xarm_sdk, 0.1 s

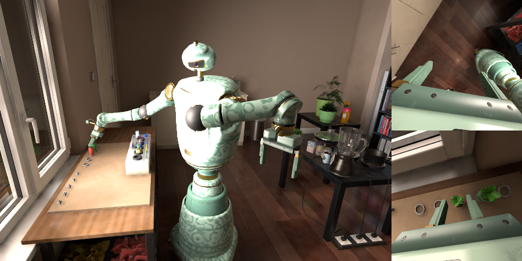R 462 -719 104, 43 -25 -87, -51 -86 0, 44. L 213 580 392, 0 0 -100, 0 -100 0, 110. Base. Camera 878 970 772, -59 -73 -33, -78 62 1
right.set_servo_cartesian([462.0, -718.7, 104.0, -180.0, -30.0, -30.7])
right.set_gripper_position(342)
left.set_servo_cartesian([212.8, 579.9, 392.3, -179.8, 0.3, 0.0])
left.set_gripper_position(850)
base.move(0.0, 0.0, 0.0)

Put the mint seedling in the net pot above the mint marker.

right.set_servo_cartesian([462.0, -719.7, 81.5, -180.0, -30.0, -30.6])
right.set_gripper_position(320)
left.set_servo_cartesian([212.7, 580.0, 392.3, -179.8, 0.2, 0.0])
base.move(0.1, 0.0, 0.0)
